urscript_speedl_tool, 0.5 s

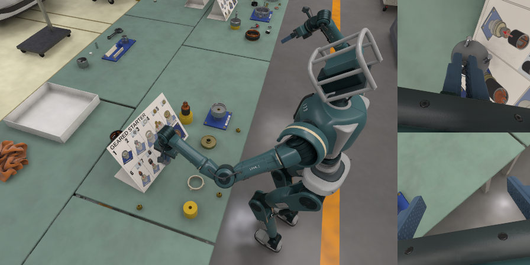R 495 746 1331, -44 74 50, 76 1 65, 110. L -157 1054 751, -9 99 11, -89 -13 44, 7. Base. Camera 1171, 0 75 66, 100 0 0

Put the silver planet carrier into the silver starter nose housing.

speedl(in_tool([0.000, 0.000, 0.000, 0.00, 0.00, 0.00]), a=5) # right
rq_move(0) # right
speedl(in_tool([0.004, 0.008, -0.035, -0.16, 0.40, 0.54]), a=5) # left
rq_move(255) # left
set_base([0.000, 0.000, 0.000])
